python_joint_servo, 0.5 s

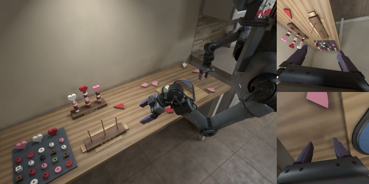R joints 86 109 -113 135 -70 -17 164, 191 -452 61, -1 0 -100, 77 64 0, 62. L joints 28 -5 18 121 -24 -103 21, 578 331 297, 69 11 -71, -27 95 -12, 94. Torso joints 550. Base. Camera 450 874 903, 21 -74 -64, -97 -26 -1
right.servo_j([1.501, 1.898, -1.965, 2.360, -1.222, -0.298, 2.856])
right.gripper.move(0.062)
left.servo_j([0.490, -0.081, 0.314, 2.106, -0.422, -1.796, 0.369])
left.gripper.move(0.094)
torso.move(0.550)
base.move(0.000, 0.000, 0.000)

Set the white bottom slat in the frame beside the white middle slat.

right.servo_j([1.502, 1.895, -1.965, 2.359, -1.222, -0.297, 2.859])
left.servo_j([0.493, -0.081, 0.316, 2.104, -0.422, -1.795, 0.366])
base.move(-0.036, -0.034, -0.033)
